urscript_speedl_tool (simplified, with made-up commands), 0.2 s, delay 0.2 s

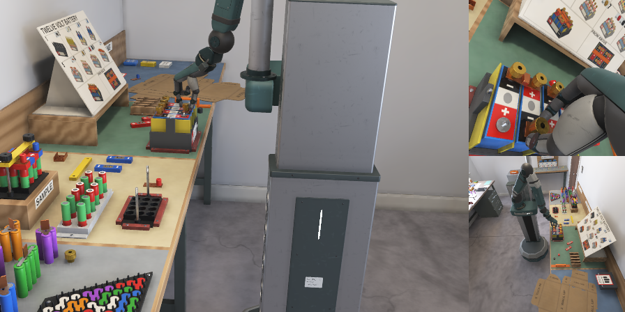R -132 478 1607, 1 100 1, -88 0 48, 12, tips 17 28 124, 15 65 126, 6 45 69. Base. Camera 1431, 1 37 93, 100 -4 0

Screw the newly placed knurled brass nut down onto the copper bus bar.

speedl(in_tool([0.000, 0.000, 0.000, 0.00, 0.00, 0.00]), a=5)
rq_move(244)
set_thumb([-0.028, 0.029, 0.001])
set_index([0.033, -0.023, 0.001])
set_middle([0.000, 0.000, 0.000])
set_base([0.000, 0.000, 0.00])
